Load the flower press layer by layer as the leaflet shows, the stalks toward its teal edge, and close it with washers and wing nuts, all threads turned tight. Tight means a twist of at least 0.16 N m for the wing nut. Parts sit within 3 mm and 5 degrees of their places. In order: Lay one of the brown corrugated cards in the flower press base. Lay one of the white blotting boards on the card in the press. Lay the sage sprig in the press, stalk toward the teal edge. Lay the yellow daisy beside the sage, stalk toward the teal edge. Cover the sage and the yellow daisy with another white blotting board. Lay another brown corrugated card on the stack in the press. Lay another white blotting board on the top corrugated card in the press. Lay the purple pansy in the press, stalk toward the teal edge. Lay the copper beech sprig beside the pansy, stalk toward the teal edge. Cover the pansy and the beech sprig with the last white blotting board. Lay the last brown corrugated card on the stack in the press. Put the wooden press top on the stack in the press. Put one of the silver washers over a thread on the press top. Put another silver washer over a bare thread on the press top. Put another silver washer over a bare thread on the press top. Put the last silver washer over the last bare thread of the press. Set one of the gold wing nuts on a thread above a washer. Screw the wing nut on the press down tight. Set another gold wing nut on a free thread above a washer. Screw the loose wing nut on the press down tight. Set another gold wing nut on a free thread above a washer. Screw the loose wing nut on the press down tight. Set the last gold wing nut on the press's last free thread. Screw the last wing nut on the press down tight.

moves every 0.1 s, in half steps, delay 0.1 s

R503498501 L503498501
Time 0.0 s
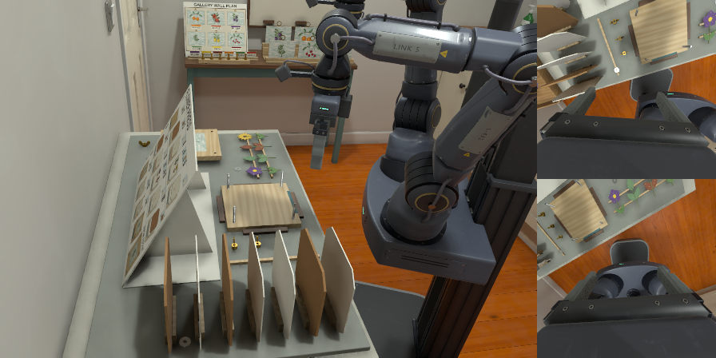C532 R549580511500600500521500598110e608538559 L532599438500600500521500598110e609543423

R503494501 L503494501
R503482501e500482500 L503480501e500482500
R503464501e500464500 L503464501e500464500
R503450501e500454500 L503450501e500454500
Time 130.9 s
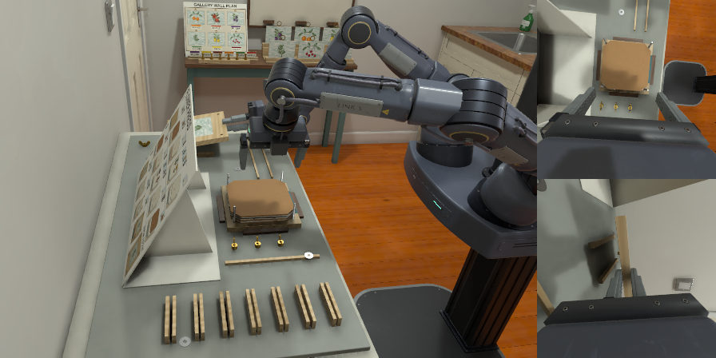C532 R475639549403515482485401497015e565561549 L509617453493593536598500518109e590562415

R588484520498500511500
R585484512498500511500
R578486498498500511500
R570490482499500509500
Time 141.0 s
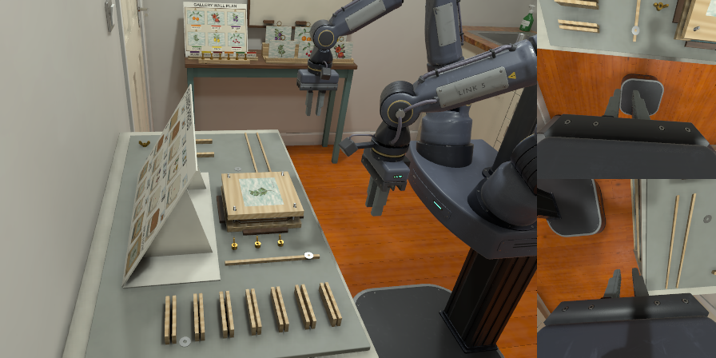C532 R541626547499600500402499482020e605524551 L562626429500600500482500598020e628530413

B552507501
B558508501
B560509501
B558509501
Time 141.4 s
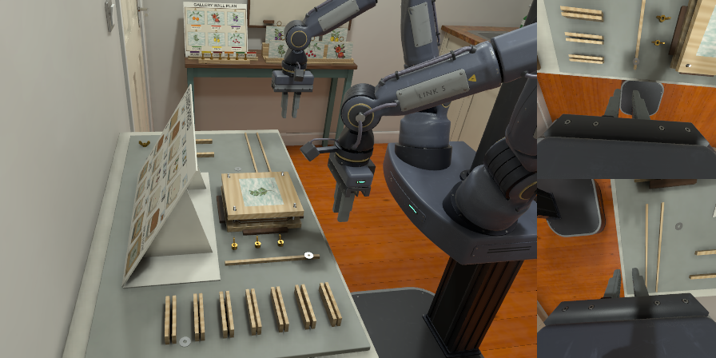C532 R520626540500600500402500481020e585524544 L542626422500600500482500598020e609530407

B553508500
B545506500
B532504500
R505496502 B517503501
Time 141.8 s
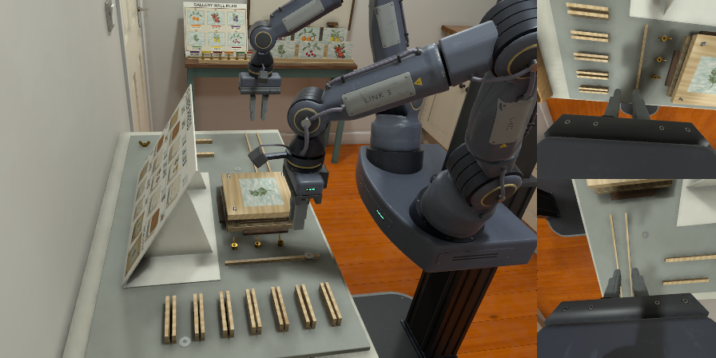C532 R498626532500600500402500481020e564524537 L520627415500600500481500598020e588529399

hold
L506496500
hold
hold
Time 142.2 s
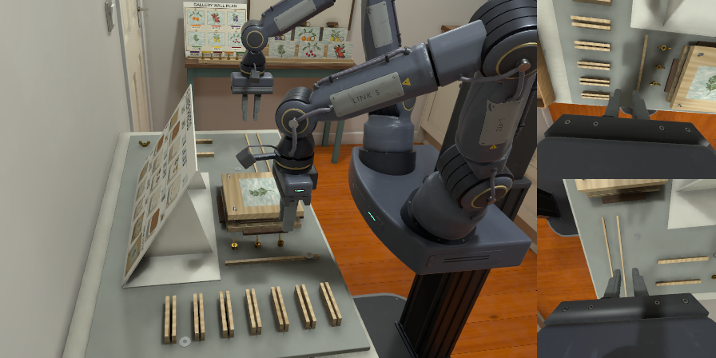C532 R495625531499600500402500481020e561524536 L517626413500600500481500598020e584529398

hold
hold
hold
L509510507500500500511
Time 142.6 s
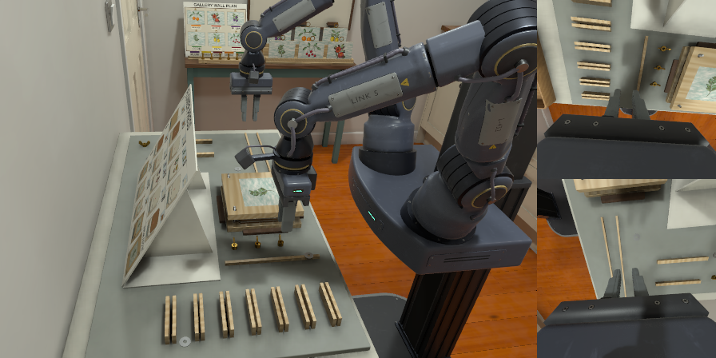C532 R494626531500600500402500481020e560524535 L517626413500600500481500598020e584530398

L518524515
L533548528
L548568540
L559582547
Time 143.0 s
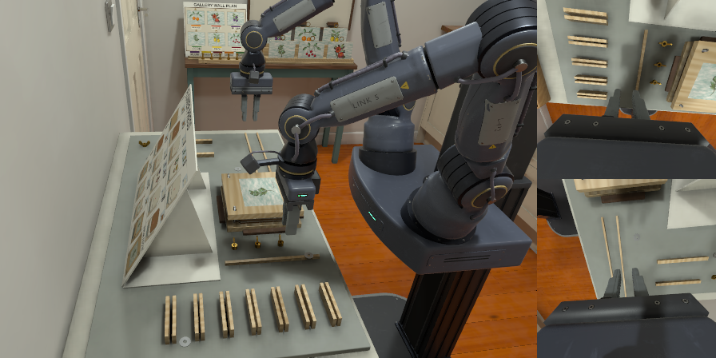C532 R494626531500600500402500481020e560524535 L520632416500600500481500598026e583530398

L559582547
L548566540500502500500
L533544528
L521522516
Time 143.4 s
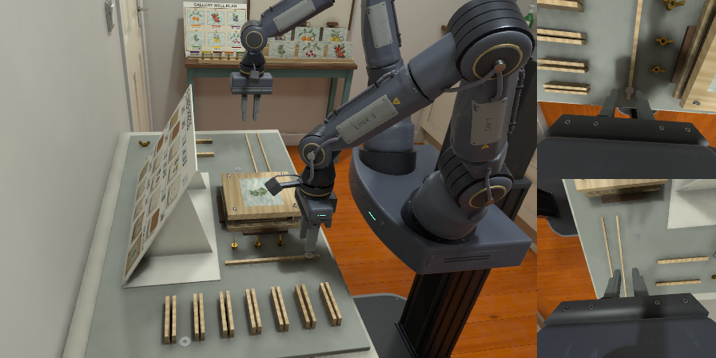C532 R494626531500600500402500481020e560524535 L531648425500600500482500598031e577531400

hold
L503500501
hold
hold
hold
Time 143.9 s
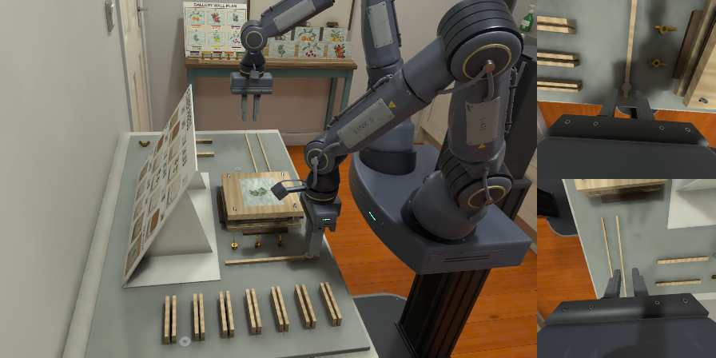C532 R494626531500600500402500481020e560524535 L534651427500600500482500598031e575532401

hold
hold
L500498500
hold
L500500500
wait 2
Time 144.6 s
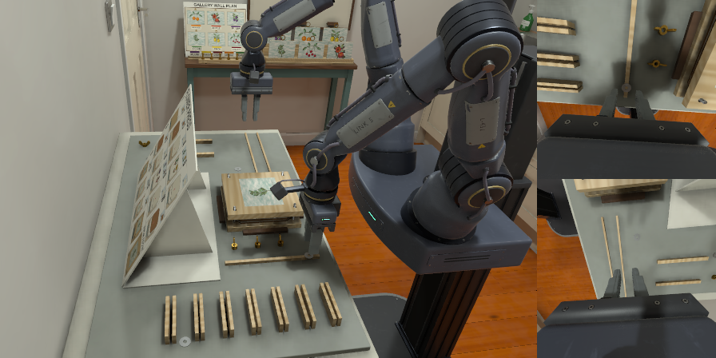C532 R494626531500600500402500481020e560524535 L533651427500600500482500598031e575532401

hold
L500512500
L500526500
L500530500
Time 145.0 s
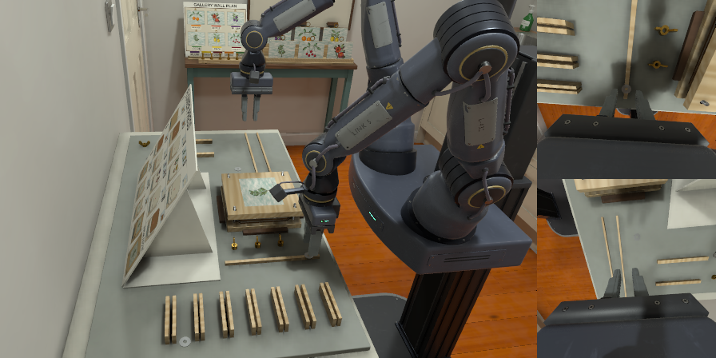C532 R495626531500600500402500481020e560524535 L533653427500600500482500598031e574532401

L503526501
L503518501
L502508499
hold
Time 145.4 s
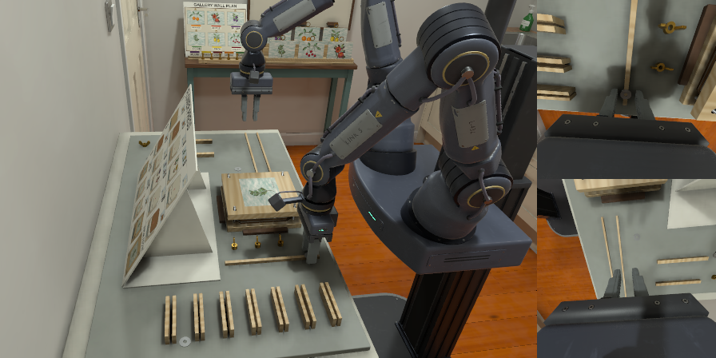C532 R494626531500600500402500481020e560524535 L533658427500600500482500598031e569535402

L502500499
hold
hold
L502498499498500501469
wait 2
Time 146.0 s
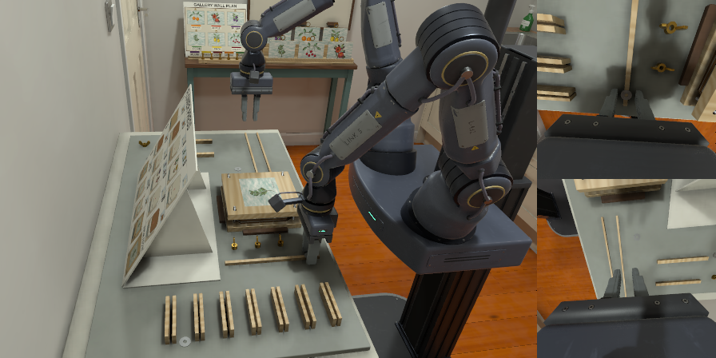C532 R494626531500600500402500481020e560524535 L533658427500600500482500598031e569535402

hold
hold
hold
hold
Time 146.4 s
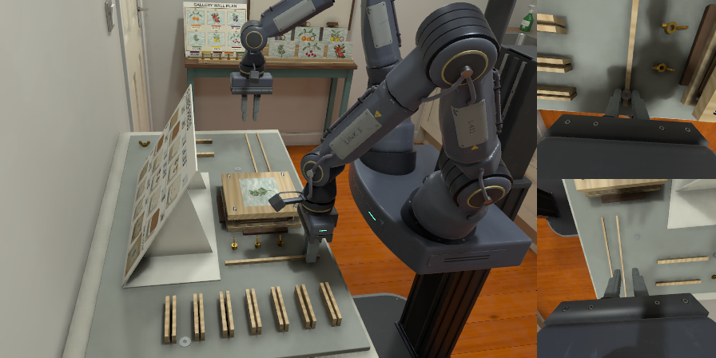C532 R494626531500600500402500481020e560524535 L533658427500600499482501598019e569535402

hold
L501476502
L501452508
L493438539
L483436576
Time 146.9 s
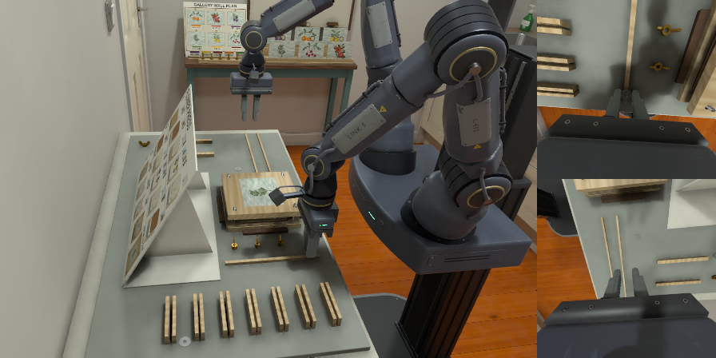C532 R494626531500600500402500481020e560524535 L533654428500600499482501598019e573532402

L476440604
L474444618e476498540
L479458601
L483468576
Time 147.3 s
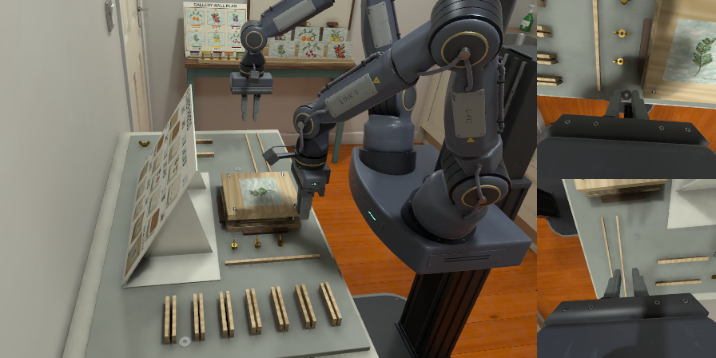C532 R494626531500600500402500481020e560524535 L528641447500600499482501598019e572530409

L491482541
hold
hold
hold
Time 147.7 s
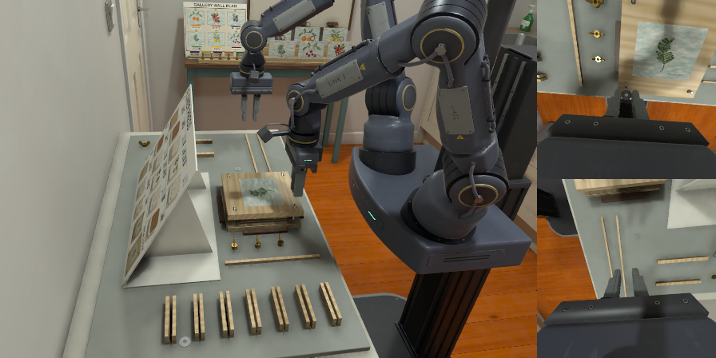C532 R494626531500600500402500481020e560524535 L525637458500600499482501598019e569530414

hold
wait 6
L502500499
L502504499
L502506499
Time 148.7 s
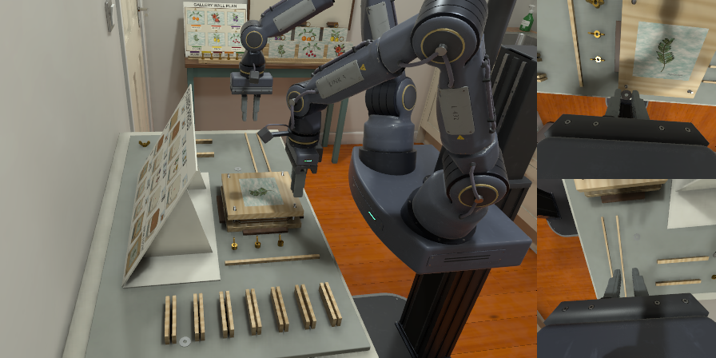C532 R494626531500600500402500481020e560524535 L525637457500600499482501598019e569530414

L502508499
L503510501
L504512501
L502510499
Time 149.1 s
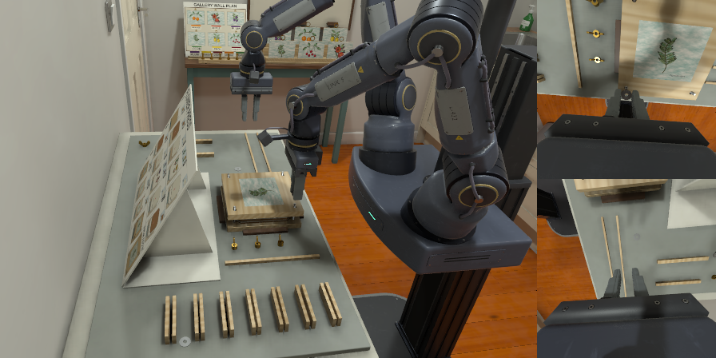C532 R494626531500600500402500481020e560524535 L526639457500600499482501598019e568531414

L502510499
L502510499
L502510499
L502510499
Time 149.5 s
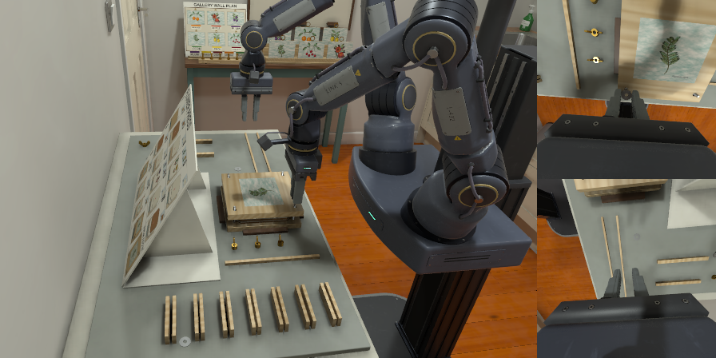C532 R494626531500600500402500481020e560524535 L526642457500600499482501598019e567532415

L502510499
L502510499
L502508499
L502506499
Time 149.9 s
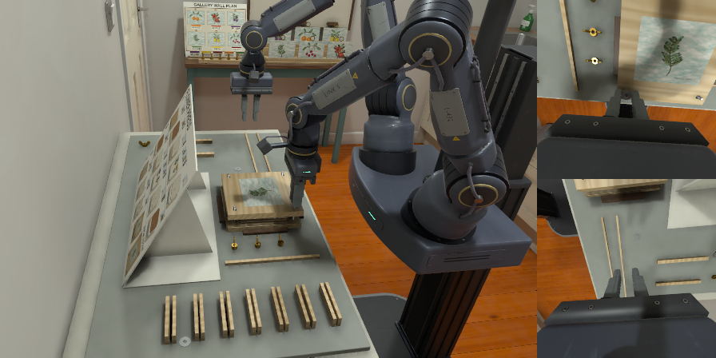C532 R494626531500600500402500481020e560524535 L526644457500600499482501598019e565532415

L503506501
L503506501
L502506499
L502506499
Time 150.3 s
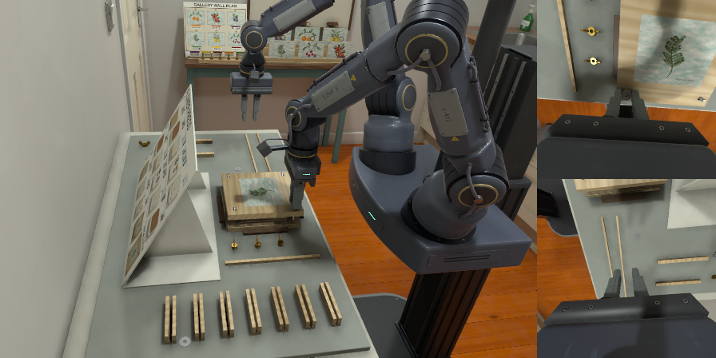C532 R494626531500600500402500481020e560524535 L526645457500600499482501598019e564533416

L502506499500498500510
L502504499501500502507
L502500499501500502500
hold
